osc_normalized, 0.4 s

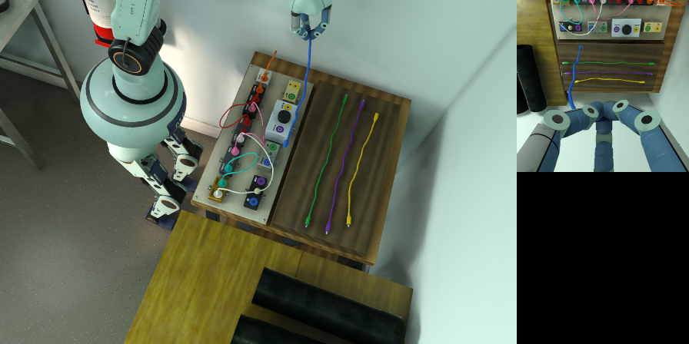R 438 1 1398, 14 1 -99, 49 87 8, 0, tips 0 -5 147, 5 3 147, -6 5 148. Base. Camera 498 -740 2196, -7 43 -90, 95 31 8

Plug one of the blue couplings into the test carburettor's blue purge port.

[0.000, 0.000, 0.000, 0.000, 0.000, 0.000, 0.58, 0.000, 0.000, 0.000, 0.000, 0.000, 0.000, 0.000, 0.000, 0.000, 0.049, 0.036, 0.000]
